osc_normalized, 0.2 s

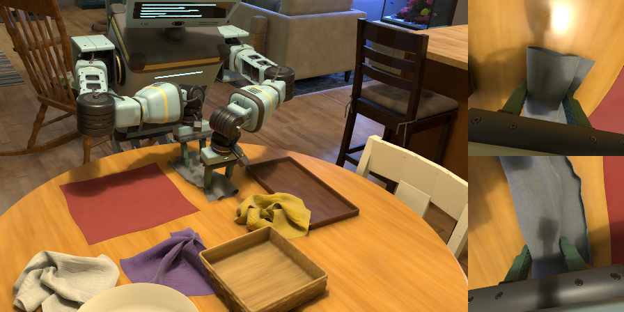R 376 -37 17, 18 0 -98, 0 -100 0, 49. L 526 -37 18, -17 -1 -99, -1 -100 1, 55. Base. Camera 1532 -611 717, -75 47 -47, 51 86 5

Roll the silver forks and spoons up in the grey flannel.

[0.000, 0.000, 0.000, 0.000, 0.000, 0.000, 0.17, 0.000, 0.000, 0.000, 0.000, 0.000, 0.000, 0.07, 0.000, 0.000, 0.000]
